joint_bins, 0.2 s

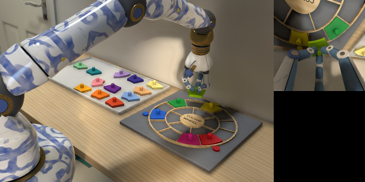R joints 14 58 12 53 -4 59 -80, 719 -69 85, 19 9 -98, 28 95 14, 9, tips 0 -13 146, 11 6 146, -11 6 145. Torso joints 526. Base. Camera -144 -557 543, 67 60 -44, 67 -74 3

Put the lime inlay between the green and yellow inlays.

127 130 128 127 127 129 128 0 128 128 128 128 128 128 128 128 128 128 128 128 128
